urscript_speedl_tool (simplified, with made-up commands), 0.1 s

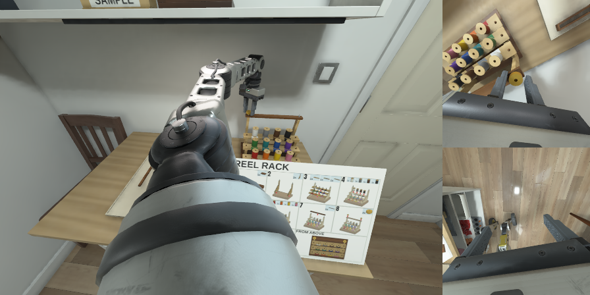R 396 295 -336, 0 100 0, 17 0 -99, 110. L 137 320 679, 0 100 1, -65 0 76, 36. Base. Head 80 39. Camera 559, 0 63 78, 100 0 0

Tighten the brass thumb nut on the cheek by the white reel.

right: speedl(in_tool([0.000, 0.000, 0.000, 0.00, 0.00, 0.00]), a=5)
right: rq_move(0)
left: speedl(in_tool([0.000, 0.000, 0.000, 0.00, 0.00, 0.00]), a=5)
left: rq_move(172)
set_base([0.000, 0.000, 0.00])
set_head([0.00, 0.00])
